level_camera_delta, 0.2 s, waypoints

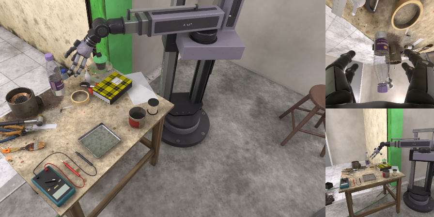R -382 782 973, -62 75 -23, 34 0 -94, 112, tips 18 -64 146, 18 64 147, -18 64 147, -18 -64 147. Camera 942, 7 73 68, 100 -9 0

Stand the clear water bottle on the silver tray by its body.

R486502493500501499501t500499501i500500500m500500500r500500500
